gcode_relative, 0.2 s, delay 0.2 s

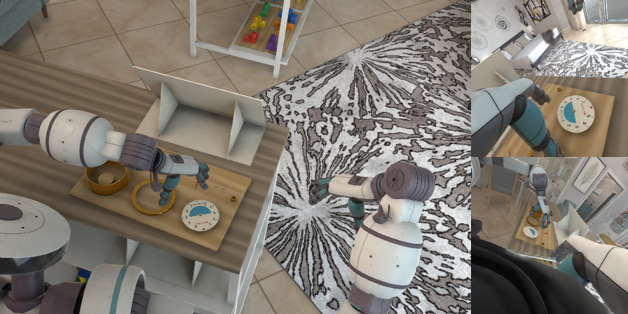R 418 -698 1083, 0 1 -100, 64 77 1, 119, tips 21 -14 152, 30 130 154, 6 130 154. L 554 -284 952, 1 0 -100, -58 82 -1, 117, tips 21 12 152, 33 -123 156, 9 -128 155. Base. Camera -320 -405 2143, 65 -2 -76, 4 -100 6

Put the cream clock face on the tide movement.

T2 G91 G1 X-11.6 Y-17.3 Z-11.3 A-0.5 B-0.2 C2.0 S117.6
